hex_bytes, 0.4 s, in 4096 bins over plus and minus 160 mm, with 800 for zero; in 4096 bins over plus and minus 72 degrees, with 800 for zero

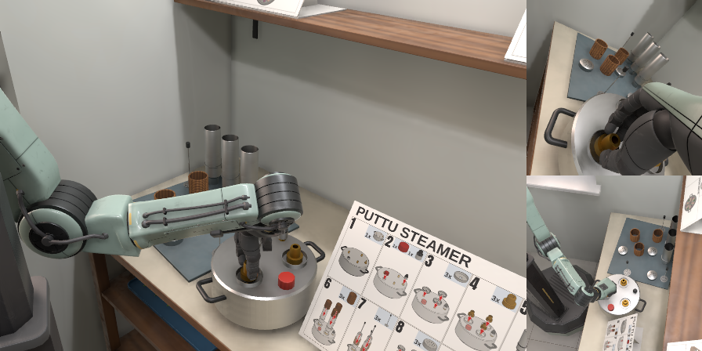R -7 613 720, 0 100 0, -20 0 98, 24, tips 19 35 149, 31 78 150, 8 78 150, -14 49 79. Base. Camera 752, 2 49 87, 100 -3 0

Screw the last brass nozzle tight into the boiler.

7FA8047FE7FF7FF7F1DDB7FE84C8007FF7B77F98007C1800800800800800800800
